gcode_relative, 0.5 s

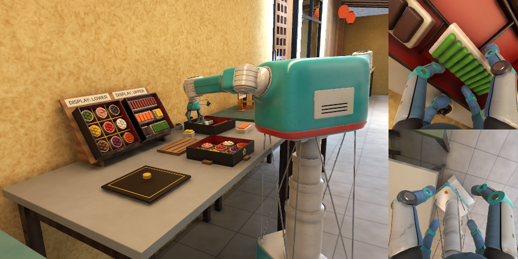R 327 -271 893, 0 -1 -100, -99 -10 0, 80, tips 0 -47 123, 47 0 123, 0 46 123, -46 0 123. L 619 289 823, -1 0 -100, -86 -51 0, 78, tips 0 73 122, 28 0 125, 0 -19 91, -30 0 123. Base. Camera -928 861 1188, 91 -34 -24, -35 -93 -4

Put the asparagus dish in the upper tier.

T1 G91 G1 X0.0 Y0.0 Z0.0 A0.0 B0.0 C0.0 S79.2
T2 G91 G1 X-0.5 Y0.3 Z20.2 A0.0 B0.0 C0.0 S77.1
T2 M100 (thumb) 0.0 -2.0 0.0
T2 M100 (index) 3.5 0.0 -1.0
